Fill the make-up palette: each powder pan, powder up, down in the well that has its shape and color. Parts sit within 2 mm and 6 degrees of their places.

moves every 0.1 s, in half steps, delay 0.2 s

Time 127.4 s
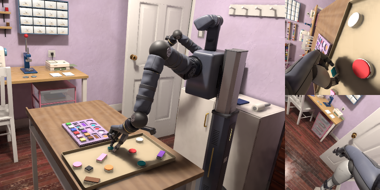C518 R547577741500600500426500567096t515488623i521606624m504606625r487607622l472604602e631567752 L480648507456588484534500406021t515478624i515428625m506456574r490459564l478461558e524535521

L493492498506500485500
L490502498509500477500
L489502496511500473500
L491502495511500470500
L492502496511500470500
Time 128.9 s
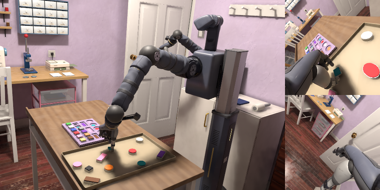C518 R547577742500600500426500567096t515488623i521606624m504606625r487607622l472604602e631567752 L477645506500600500534500406021t515478624i515428625m506457574r490460566l479461559e513542527

L500498500500470500500
L501498502500464500500
L503500500500464500500
L500500500498464501500
L500500500500462500500
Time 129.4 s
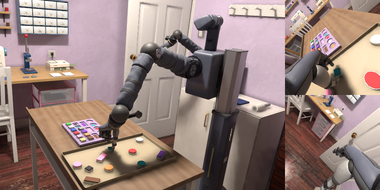C518 R547577742500600500426500567096t515488623i521606624m504606625r487607622l472604602e631567752 L477645507500600501555500417021t515478624i515428625m506457574r490460566l479461559e514539527

L500500500500462500500
L500500500500462500500
L500498500500462500500
L500498500500464500500
L501500502500464500500
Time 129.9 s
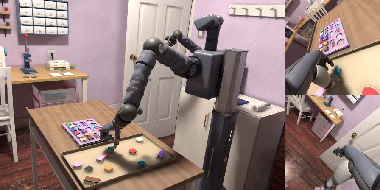C518 R547577742500600500426500567096t515488623i521606624m504606625r487607622l472604602e631567752 L477645506500600501583500444021t515478624i515428625m506457574r490460566l479461559e518532527

L502500499499462498500
L500500500499462498500
L500500500498462501500
L501500502498464501500
L500498500500464500500
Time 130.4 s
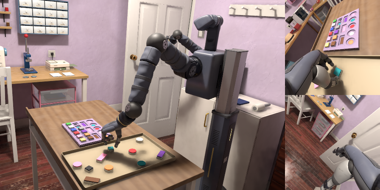C518 R547577742500600500426500567096t515488623i521606624m504606625r487607622l472604602e631567752 L477645506500600500596500473021t515478624i515428625m506457574r490460566l479461559e520528528

L498498501500462500500e511488501
L500500500500462500500
L500500500500464500500
L500500500500464500500
L500500500500464500500
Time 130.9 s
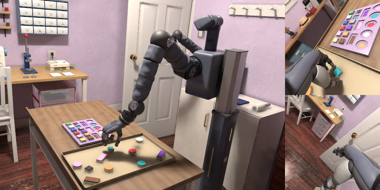C518 R547577742500600500426500567096t515488623i521606624m504606625r487607622l472604602e631567752 L477645507500600500600500508021t515478624i515428625m506457574r490460566l479461559e524525527

L500500500498470501500
L499500498498480501500
L499500498500490500500
hold
hold
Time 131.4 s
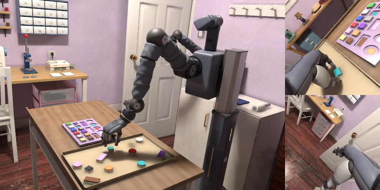C518 R547577742500600500426500567096t515488623i521606624m504606625r487607622l472604602e631567752 L477645507500600500594500533021t515478624i515428625m506457574r490460566l479461559e520523531

hold
L500512500
L502524499500502500500
L502524499
L500514500
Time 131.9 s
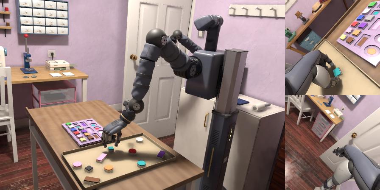C518 R548577742500600500426500567096t515488623i521606624m504606625r487607622l472604602e631567752 L477646507500600500594500534021t515478624i515428625m506457574r490460566l479461559e519524531

hold
hold
hold
hold
Lt500495500i500504500
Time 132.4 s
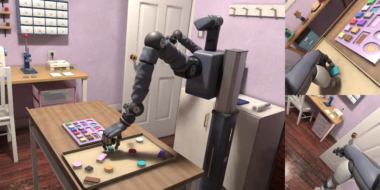C518 R548577742500600500426500567096t515488623i521606624m504606625r487607622l472604602e631567752 L477649507500600500594500533021t515478624i515428625m506457574r490460566l479461559e518527531

Li500505500
L500500500t500495500i500505500
Lt500495500i500505500
Li500505500
Lt499500500i500503500
Lt500496499i501504499
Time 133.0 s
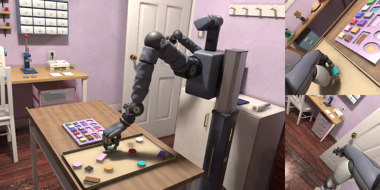C518 R547577742500600500426500567096t515488623i521606624m504606625r487607622l472604602e631567752 L477649506500600500594500533013t515473625i515433626m506457574r490460566l479461559e518527531

Lt500491497i501508497m500500497r500500498l500500498
L500498500t501488497i501511497r500500497
L500484500m500500497r500500497l501500497
L497468503t501489497m500500497r500500497
L484460516500496500500i502511497m500500497r500500497l501499498
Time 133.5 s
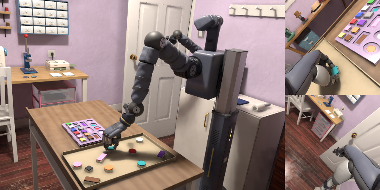C518 R547577742500600500426500567096t515488623i521606624m504606625r487607622l472604602e631567752 L477649506500600500594500533011t515471624i515435625m506456572r490460564l479461558e518527531

L467462535500492500500m500500497r500500497l500500498
L444468555500490500500
L430474569500490500500m500500497r500499497l500500498e440480584
L424482574500490500500e425490610
L424490577500488500500m500500497r500499498l500499498e424502621
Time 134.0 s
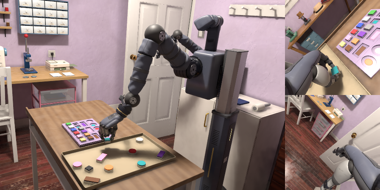C518 R548577741500600500426500567096t515488623i521606624m504606625r487607622l472604602e631567752 L470640513500600500593500538011t515471624i516435625m507456568r490460560l479460555e516519539

L422494578500488500500e434512623
L424496577500488500500m500499498r500499498l500499498e446518623
L424498577500488500500e458524616
L424500577500488500500e468528605
L422504575500488500500r499498499l500499500e475530583
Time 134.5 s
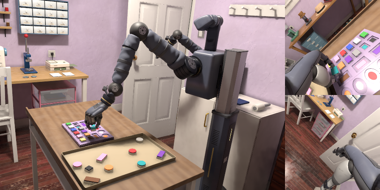C518 R547577742500600500426500567096t515488623i521606624m504606625r487607622l472604602e631567752 L447637536500600500587500549011t515471624i516435625m507456564r490459557l478459552e496521577

L440506556503492500500e486524546
L471504524e494512515
Le500502500
L502498496500500500500
hold
